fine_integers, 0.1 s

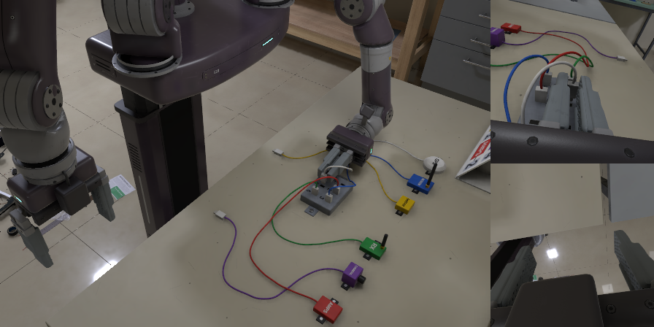R 239 -500 226, 0 0 -100, 0 -100 0, 94. L 371 4 54, 0 -99 -17, -100 0 1, 13. Base. Camera 678 -666 717, -47 58 -66, 78 63 0
23937,-49957,22636,-31398,-2,29,9400,37094,409,5398,13395,-13258,11152,1268,0,0,0

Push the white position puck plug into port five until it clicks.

23962,-49948,22628,-31399,-2,22,9400,37092,357,5317,13397,-13258,11151,0,-14,5,0
